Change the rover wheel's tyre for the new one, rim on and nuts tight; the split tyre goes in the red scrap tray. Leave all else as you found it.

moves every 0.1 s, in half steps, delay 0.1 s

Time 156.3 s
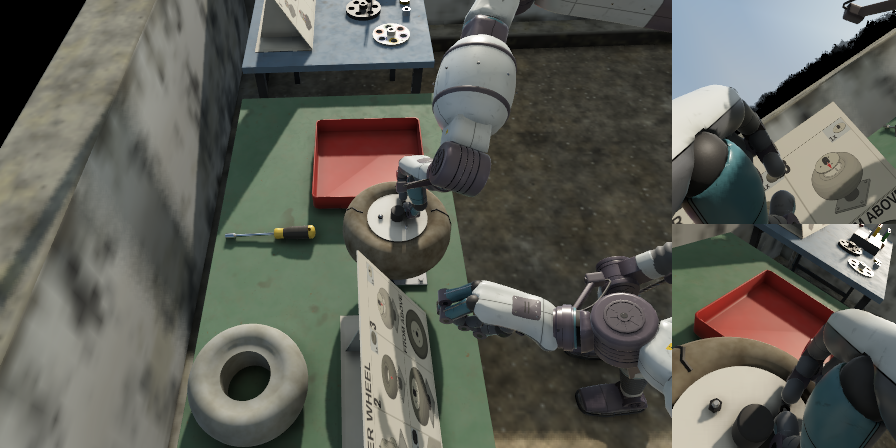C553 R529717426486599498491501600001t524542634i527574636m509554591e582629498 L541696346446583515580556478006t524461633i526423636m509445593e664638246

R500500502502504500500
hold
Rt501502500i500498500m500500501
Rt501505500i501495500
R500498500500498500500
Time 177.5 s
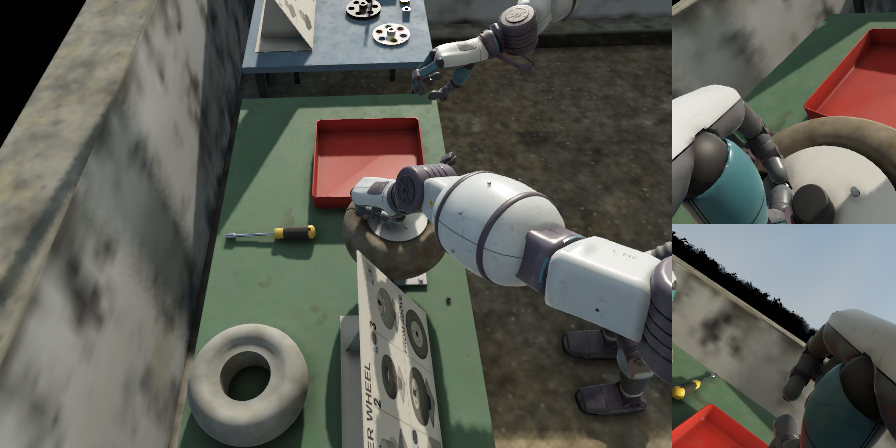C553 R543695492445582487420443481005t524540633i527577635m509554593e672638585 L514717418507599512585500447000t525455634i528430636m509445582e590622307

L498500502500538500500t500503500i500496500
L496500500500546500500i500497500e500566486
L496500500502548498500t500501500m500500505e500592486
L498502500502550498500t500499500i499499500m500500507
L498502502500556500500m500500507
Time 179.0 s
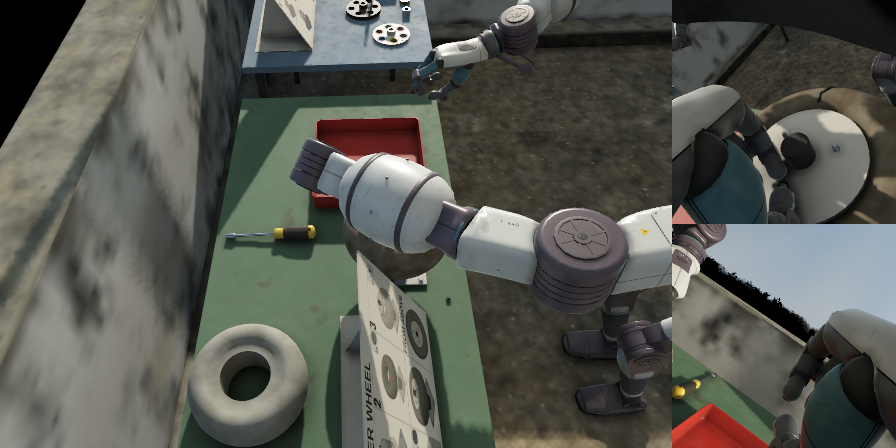C553 R543696492445582487420443481005t524540633i527577635m509554593e672637585 L514718421509599492425501434001t524458633i527426636m509446592e576652349

L500500496494502500500t500499500
hold
Lt499498500i500503499
L498500500t500496500i501506499
Li501505500
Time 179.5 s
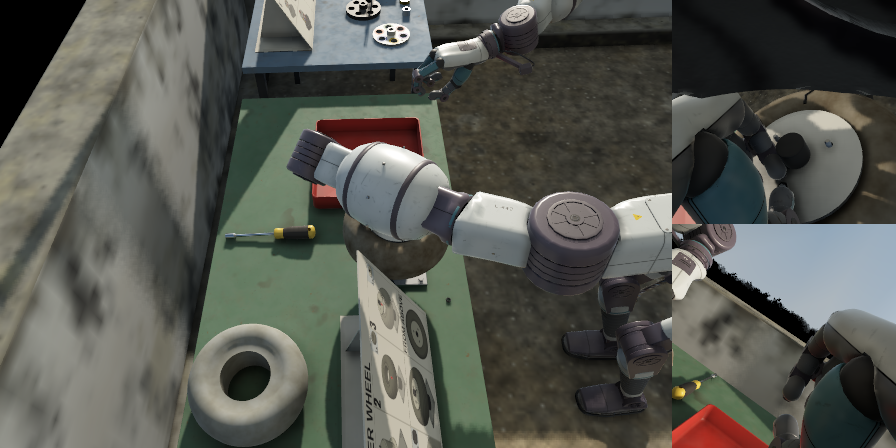C553 R543695491445582487420443481005t524540633i527577635m509554593e672638585 L514717420509599489420500440001t525457633i527426636m509446592e576652353

Lt500501500i500505500
L500500500500498502500t500499499i500501499
Lt500497498i500503498m500500498
L500502498t501495498m500500497
Li501504498m500500496
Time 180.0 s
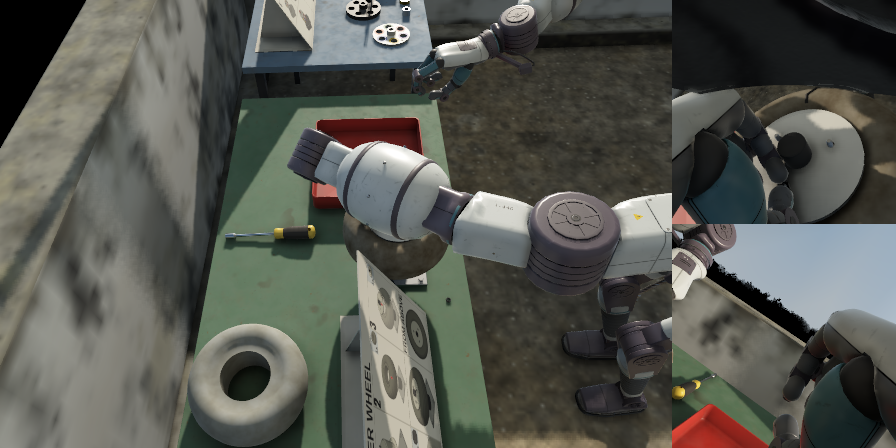C553 R543695492445582487420443481005t524540633i527577635m509554593e672638585 L514717420508599489421499439000t524456633i527430635m509446592e576651353

L500502498500498500500m500500496
Lt501495498i501505498m500500496
L500502498500490500500t501494498m500500496
L498502496500454500500i501506497m500500497
L496502494500416500500t501493497m500500497e519504386
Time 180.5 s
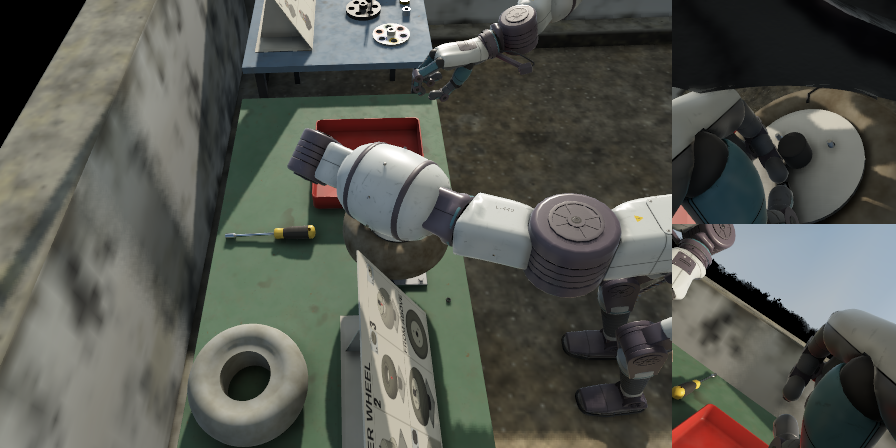C553 R543695492445582487420443481005t524540633i527577635m509554593e672638585 L514717420508599489423499436000t524455633i527430635m509446586e576652351

L496502492500398500500
L498502490502396502500t502492497i501507497m500499498e539492357
L498502490504402502500e541482371
L500500492504410502500t502491496i501508496m500499498e539462393
L502502494504422502500e534450417
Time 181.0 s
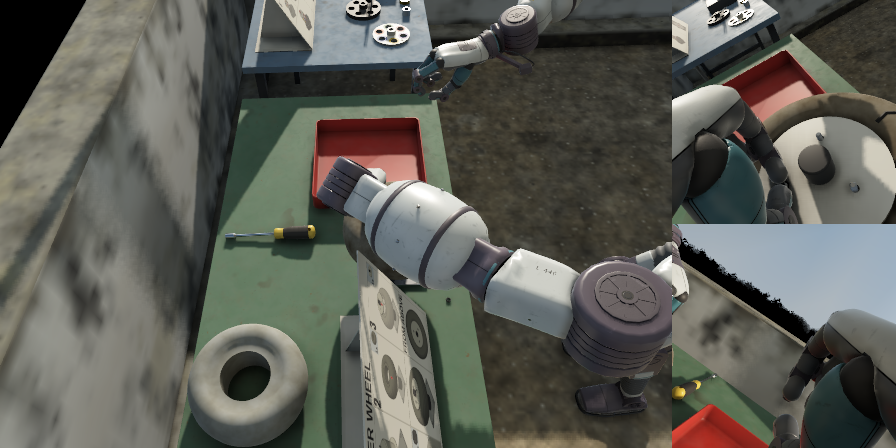C553 R543695491445582487420443481005t524540633i527577635m509554593e672638585 L513717420514599496491497400000t523454633i527430635m509445583e583649320

L502502494504434502500i502509495m500500497
L502502494502440502500
L502502496502442502500e513434478
L502502496502446502500
L504502498500450502500
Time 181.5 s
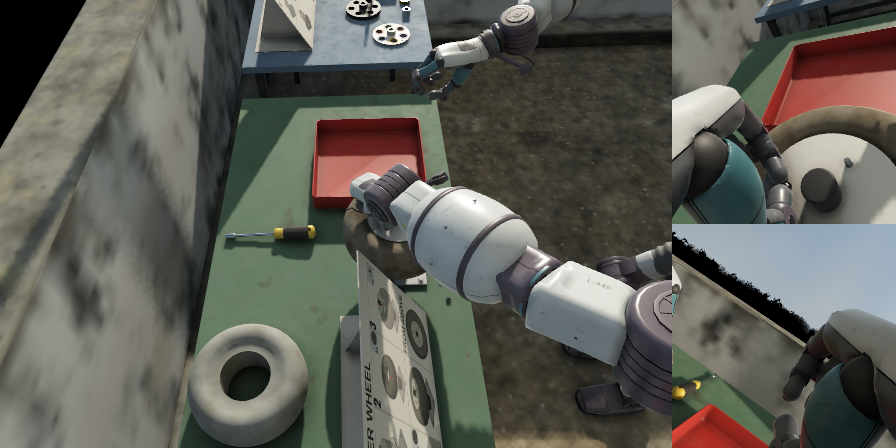C553 R543695492445582487420443481005t524540633i527577635m509554593e672638585 L513717419512599507559499419000t524455633i528431635m509444579e589634306

L504502498500454502500e504456502
L504502498500454502500e504496494
L502502498500462500500e504522488
L502502500500480500500
hold
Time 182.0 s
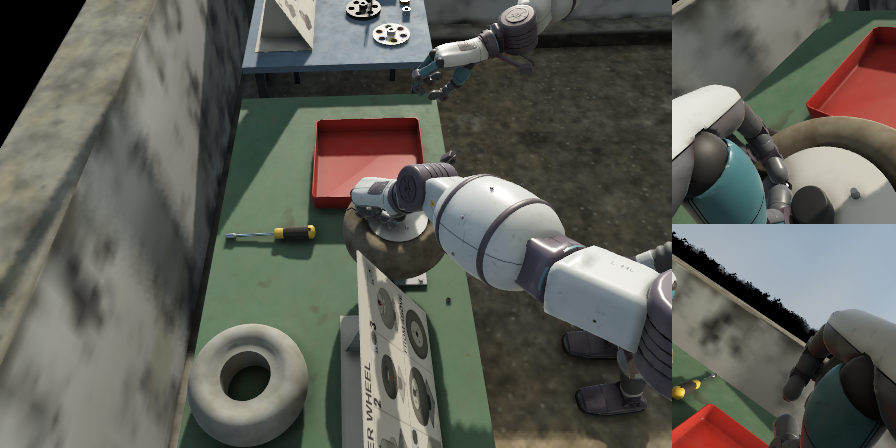C553 R543695492445582487420443481005t524540633i527577635m509554593e672637585 L514717418507599512587499451000t524455633i528431635m509444579e590627305

hold
L500500500t502491495
Lt502495498i501505498
Lt500499500i500501500
L500502502500510500500t500501500i500499500e500492502
L500502502500530500500e498488506
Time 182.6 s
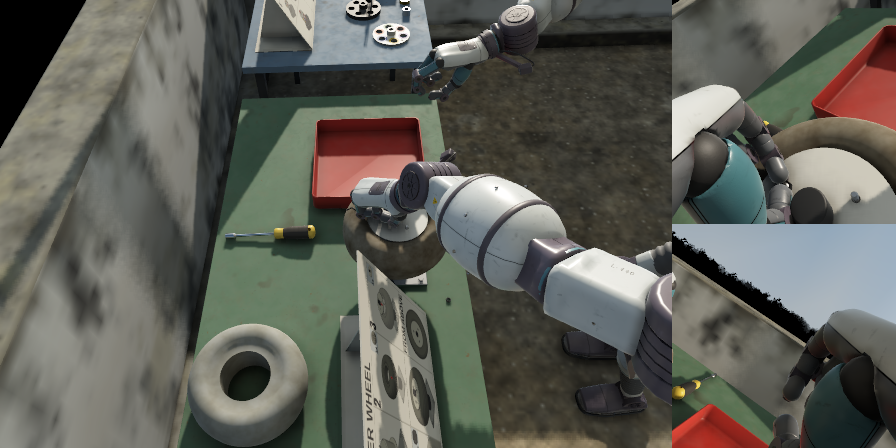C553 R543695492445582487420443481005t524540633i527577635m509554593e672638585 L514717418507599512588499453000t524455633i528431635m509444579e590628305

L498502502500544500500t500502500i500498500
L496502502500548500500t500502500
L496502502500548500500t500502500i500497500e498570494
L498500502502552498500
L500502500502556498500i499498500m500501506
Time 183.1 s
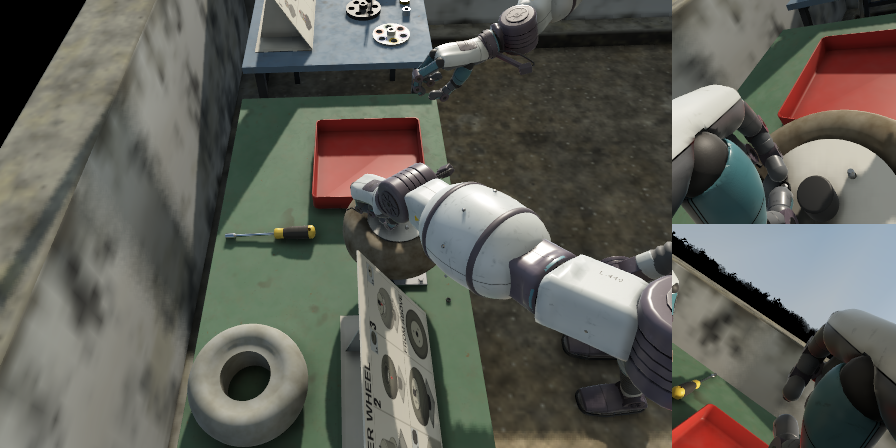C553 R543695492445582487420443481005t524540633i527577635m509554593e672637585 L514717419510599508565499424000t523457633i528428635m509444579e589634305

L498500504502558500500m500501507
L498500506500562498500m500501509e479546547
L500500506498572498500m500500507
L500502506500582498500m500500505e466532587
L502504506500594498500t501500500m500500504
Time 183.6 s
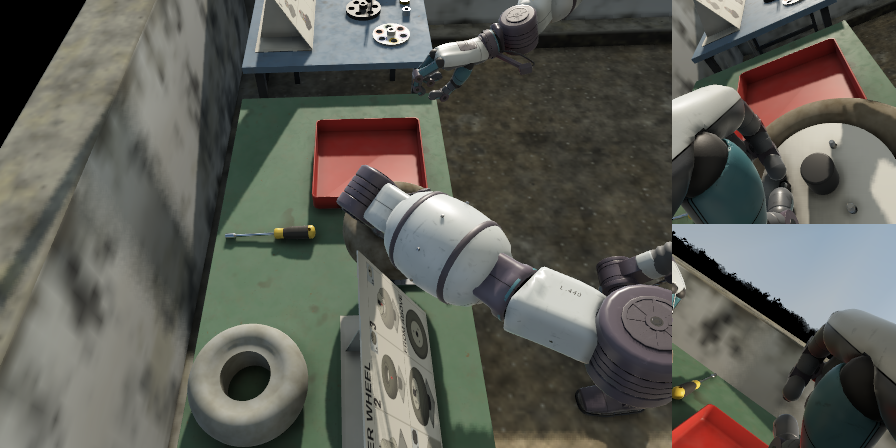C553 R543695492445582487420443481005t524540633i527577635m509554593e672637585 L514717419513599501512500401001t523458633i527426635m509446588e585649314

L502500508498602498500e459510637
L504502508496606498500e462498653
L504500508496602498500e474490651
L504500506494566498500
L502498502494526498500
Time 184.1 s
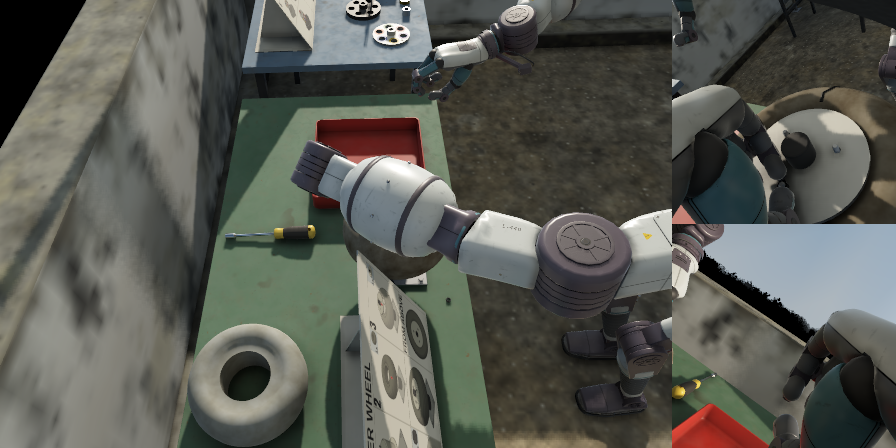C553 R543696492445582487420443481005t524540633i527577635m509554593e672637585 L514718420509599492427501431001t525457633i527426635m509446592e576652348

hold
hold
hold
hold
L500500502
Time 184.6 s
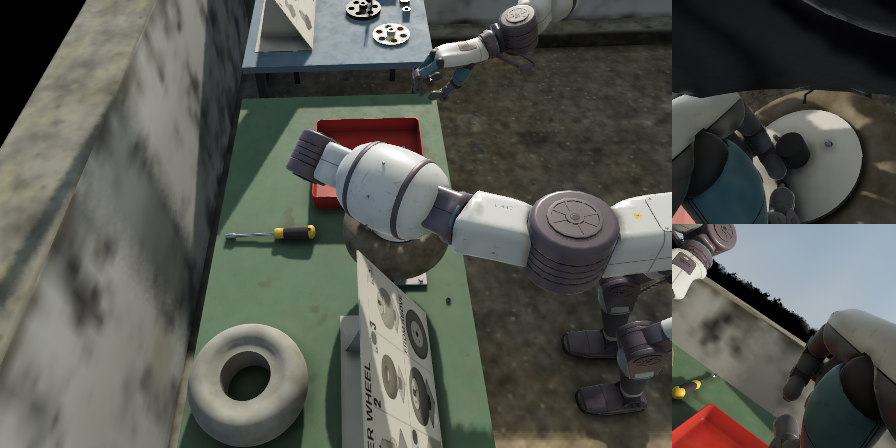C553 R543695491445582487420443481005t524540633i527577635m509554593e672637585 L514717420509599489420500440001t525458633i527426635m509446592e576651354

hold
hold
L500502498500498502500t500499500i500501500
Lt500495500i501505500
hold
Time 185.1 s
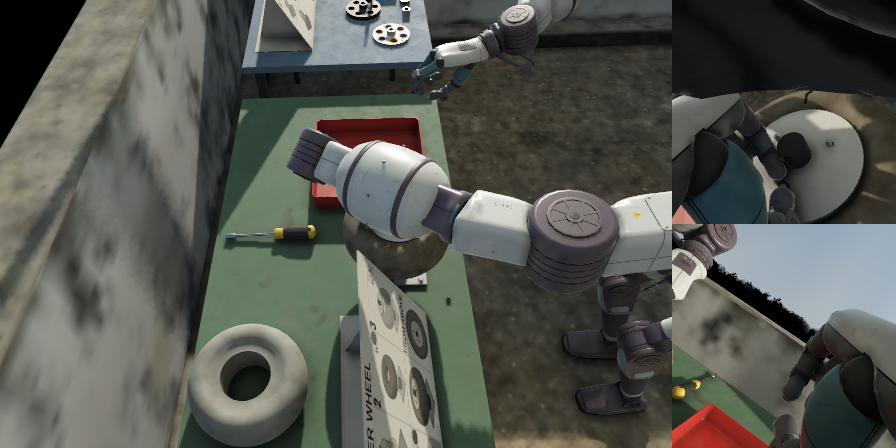C553 R543695492445582487420443481005t524540633i527577635m509554593e672637585 L514718420508599488420499439001t525457633i527426635m509446592e576651353

L500500500i501505500
Lt500500499i500501500
L500502500500498500500t500497498i500503498m500500499
L500502500m500500497
Lt500496498i500504498
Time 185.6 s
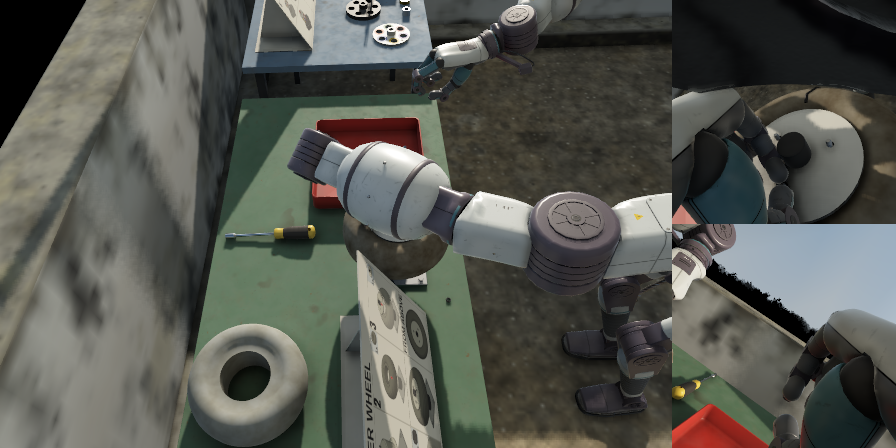C553 R543695492445582487420443481005t524540633i527577635m509554593e672637585 L514717420508599488421499438000t524455633i527430636m509446592e576651353

Lm500500497
L500500500500492500500m500500497
L498500498500456500500i501504498
L496502496500418500500t501495498i501505498m500500497e517506390
L496502492502400500500
